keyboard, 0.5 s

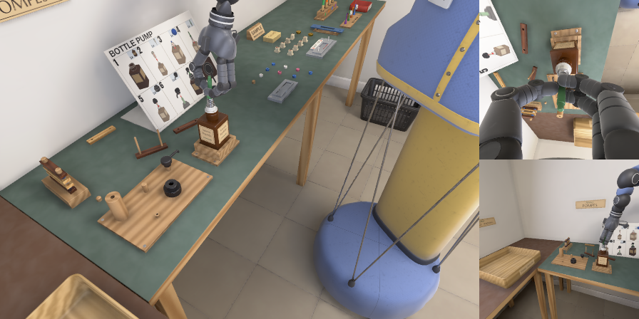R -101 440 730, -26 96 -13, 74 11 -67, 0, tips 0 -12 158, 15 7 158, -15 9 159. Base. Camera 651, -2 69 72, 100 3 0

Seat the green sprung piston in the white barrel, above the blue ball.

> a3 f14 i1 l3
